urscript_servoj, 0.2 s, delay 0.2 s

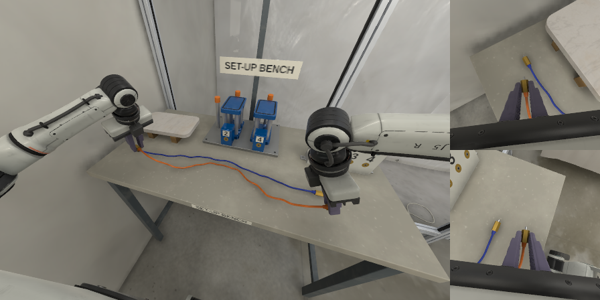R joints 106 30 -107 111 -88 101 -22, 417 -210 896, 5 -43 -90, -99 -15 1, 17. L joints 62 61 -50 101 53 -107 93, 503 455 901, 20 37 -91, 91 -41 3, 17. Torso joints 296. Camera 152 20 1273, 73 18 -66, 24 -97 0
servoj([1.8564, 0.5266, -1.8724, 1.9307, -1.5417, 1.7644, -0.3777]) # right
rq_move(221) # right
servoj([1.0803, 1.0582, -0.8767, 1.7573, 0.9314, -1.8759, 1.6145]) # left
rq_move(221) # left
set_torso([0.296])

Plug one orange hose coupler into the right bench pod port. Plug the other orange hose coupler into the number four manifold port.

servoj([1.9210, 0.6972, -1.8894, 2.0340, -1.6666, 1.7273, -0.7898]) # right
rq_move(255) # right
servoj([1.2143, 0.9527, -1.0103, 1.9230, 1.0295, -1.8693, 1.6315]) # left
rq_move(255) # left
set_torso([0.297])
